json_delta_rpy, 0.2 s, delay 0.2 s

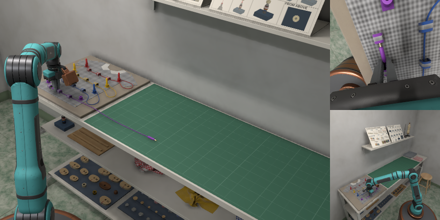R 465 602 34, 0 0 -100, 98 21 0, 9. Base. Camera -240 -1155 1054, 54 65 -53, 78 -62 4

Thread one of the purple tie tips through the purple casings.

{"arm": {"position": {"x": -2.3, "y": 12.1, "z": -0.1}, "grip": 0.00}}
